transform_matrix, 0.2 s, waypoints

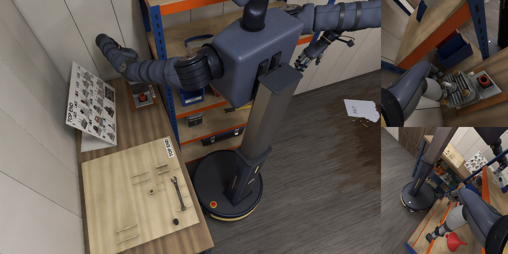R 17 -468 242, 0 0 -100, 13 99 0, 96, tips 15 -12 123, 21 106 124, 4 106 125, -13 107 122, -28 104 102. L 618 249 205, 0 1 -100, 25 97 1, 11, tips 15 -28 125, 15 -65 126, 7 -43 74, -10 -41 66, -21 -39 60. Base. Camera -417 558 1135, 47 -30 -83, -58 -81 -4
right matrix: -0.991 0.132 -0.002 0.017 0.132 0.991 0.004 -0.468 0.003 0.004 -1.000 0.242; gripper: 0.096; thumb: 0.015 -0.012 0.123; index: 0.021 0.106 0.124; middle: 0.004 0.106 0.125; ring: -0.013 0.107 0.122; little: -0.028 0.104 0.102
left matrix: -0.969 0.245 0.002 0.618 0.245 0.969 0.007 0.249 0.000 0.008 -1.000 0.205; gripper: 0.011; thumb: 0.015 -0.028 0.125; index: 0.015 -0.065 0.126; middle: 0.007 -0.043 0.074; ring: -0.010 -0.041 0.066; little: -0.021 -0.039 0.060
base: 0.000 0.000 0.000

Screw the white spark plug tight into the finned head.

right matrix: -0.991 0.131 -0.002 0.017 0.131 0.991 0.004 -0.467 0.002 0.003 -1.000 0.242
left matrix: -0.998 -0.066 -0.018 0.610 -0.066 0.998 0.000 0.252 0.018 0.001 -1.000 0.204; index: 0.015 -0.064 0.126; little: -0.022 -0.039 0.059
